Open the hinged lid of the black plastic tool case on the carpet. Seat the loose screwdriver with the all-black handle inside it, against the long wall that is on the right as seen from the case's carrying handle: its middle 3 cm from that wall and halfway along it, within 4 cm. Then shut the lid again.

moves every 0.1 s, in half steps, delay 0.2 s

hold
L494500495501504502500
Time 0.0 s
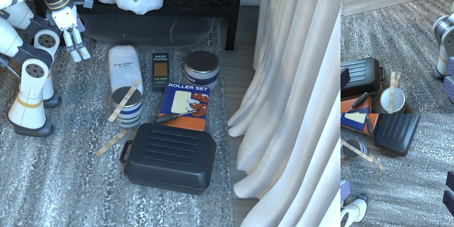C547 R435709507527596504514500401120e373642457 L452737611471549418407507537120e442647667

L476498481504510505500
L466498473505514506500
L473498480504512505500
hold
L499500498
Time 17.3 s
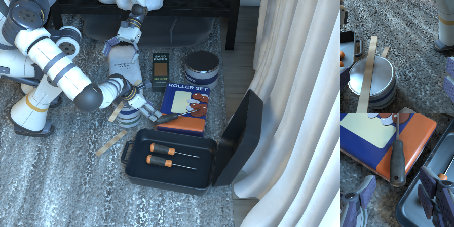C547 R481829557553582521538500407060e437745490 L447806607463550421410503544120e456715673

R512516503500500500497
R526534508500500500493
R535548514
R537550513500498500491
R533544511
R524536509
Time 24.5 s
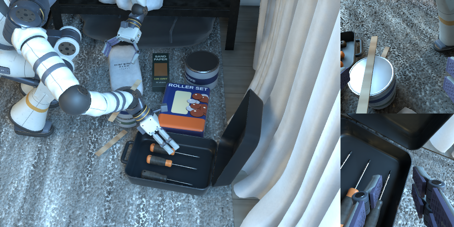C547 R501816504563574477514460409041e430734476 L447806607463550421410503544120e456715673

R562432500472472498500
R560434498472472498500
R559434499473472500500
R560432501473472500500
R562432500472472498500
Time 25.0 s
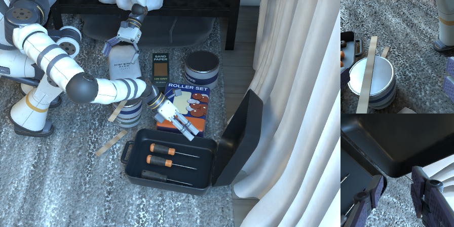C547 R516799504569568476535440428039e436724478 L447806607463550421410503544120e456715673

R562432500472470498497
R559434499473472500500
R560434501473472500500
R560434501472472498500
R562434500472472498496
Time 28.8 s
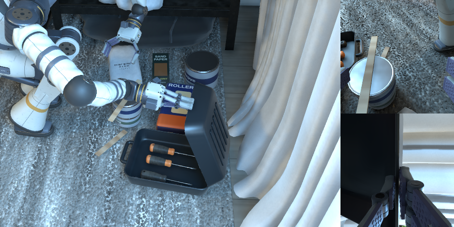C547 R511776512597512478512401497005e435726477 L447806607463549421410503544120e456715673

R413552519503498515500e479530495
R424552518504498519500e482524496
R445542513504498519540
R470524507503498515540
R492510503501498509540
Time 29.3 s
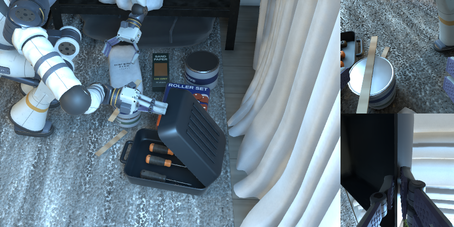C547 R490788517596518478517402496008e431735477 L447806607463550421410503544120e456715673

R498504501500498507540
R502502499501500504540
R502500499501500502540
R500500500500500500532
hold
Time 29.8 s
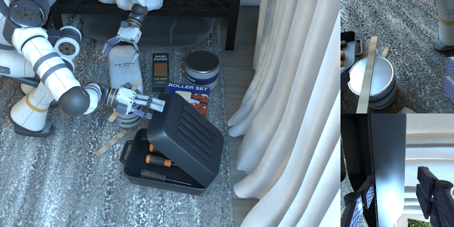C547 R488790517595522479522403495058e430735476 L447806607463550421410503544120e456715673

R500500500
hold
R494508502501500509522
R479526505505500524500
R461550508508500531500
R451568511507500530500
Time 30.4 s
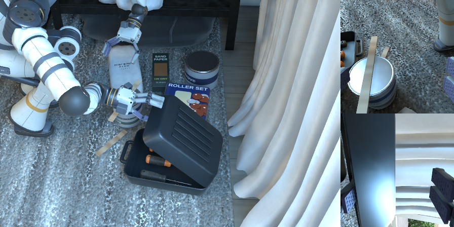C547 R487790517595524479524403495098e430735476 L447806607463550421410503544120e456715673

R448586511506500528500
R453594510504500526500
R457598509506500525500
R466598508506500525500
R472594506505500524500
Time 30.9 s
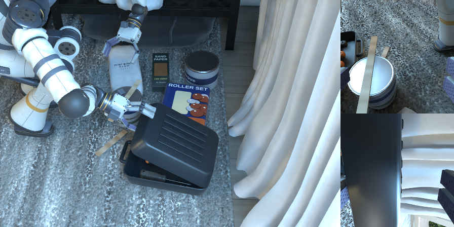C547 R477808519586547481546412490109e429739478 L447806607463550421410503544120e456715673

R478588504504500519500
R484574505503498515500
R487562502502498513500
R490546503501500509500
R491532501
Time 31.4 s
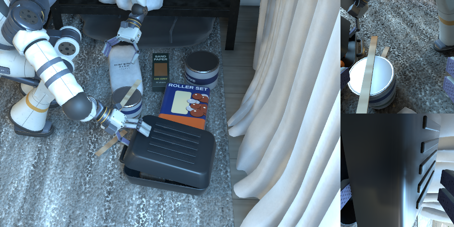C547 R470832521577561483559421487110e429748484 L447806607463550421410503544120e456715673

R490520503501500504500
R487512502
R482508503
R479506505501500502500
R472496506
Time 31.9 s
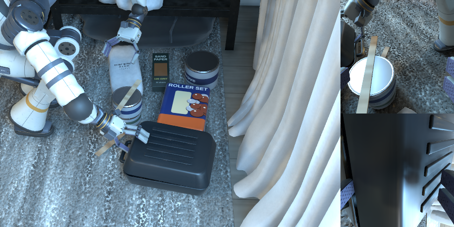C547 R468840521575564483563423486110e429752487 L447806607463550421410503544120e456715673

R468482506
R464458509499500498504
R466430508498500494500
R470408507497500492508e488476467
R472398506499500491500
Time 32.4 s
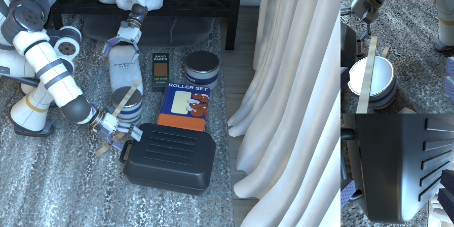C547 R460837523574565484563424486109e427752485 L447806607463549421410503544120e456715673

R476402505499500491503
R481418504499500491500
R490446503
R496474501
hold
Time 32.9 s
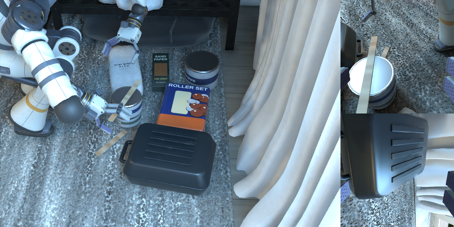C547 R453813525578560484559420487120e424745478 L447806607463549421410503544120e456715673

hold
hold
hold
hold
hold
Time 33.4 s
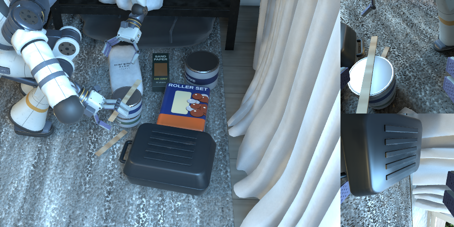C547 R453810525579559483558419487120e424745477 L447806607463550421410503544120e456715673

hold
hold
hold
hold
hold
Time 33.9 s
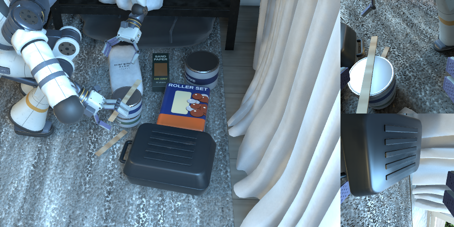C547 R453810525579559483558419487120e424745477 L447806607463550421410503544120e456715673

done
